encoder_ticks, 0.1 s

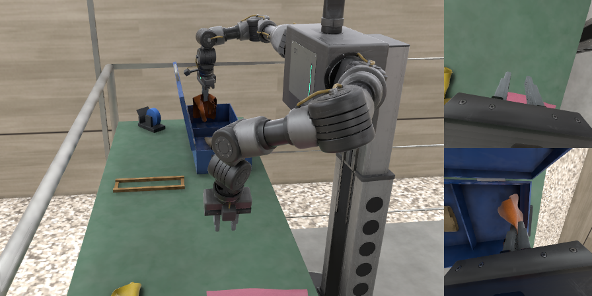R joints 108 90 -116 96 -82 -13 85, 336 -684 145, 2 -20 -98, 20 -96 20, 3. L joints 106 61 -125 115 -52 12 48, 436 343 143, -2 -34 -94, -100 7 0, 30. Torso joints 779. Base. Camera 615 1271 786, -16 -90 -41, -98 18 0
3276,3071,725,3145,1115,1904,3016,3,3253,2743,621,3352,1451,2182,2593,30,779,0,0,2048

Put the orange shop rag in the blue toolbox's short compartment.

3264,3066,726,3142,1110,1890,3106,2,3253,2743,621,3352,1451,2182,2593,30,779,0,0,2048
